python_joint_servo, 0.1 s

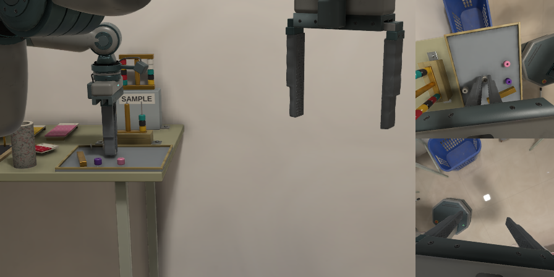R joints -3 108 4 130 -76 80 -140, 389 -459 1036, 0 0 -100, 0 -100 0, 128. L joints 76 41 -90 91 79 -82 -6, 644 258 823, 0 0 -100, -84 -54 0, 16. Torso joints 704. Camera -477 -885 1244, 77 59 -25, 60 -80 -2
right.servo_j([-0.050, 1.876, 0.073, 2.268, -1.321, 1.390, -2.450])
right.gripper.move(0.128)
left.servo_j([1.334, 0.712, -1.565, 1.586, 1.386, -1.427, -0.113])
left.gripper.move(0.016)
torso.move(0.704)

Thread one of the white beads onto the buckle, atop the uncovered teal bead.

right.servo_j([-0.049, 1.876, 0.072, 2.268, -1.320, 1.391, -2.450])
left.servo_j([1.382, 0.713, -1.546, 1.580, 1.425, -1.476, -0.127])
left.gripper.move(0.010)
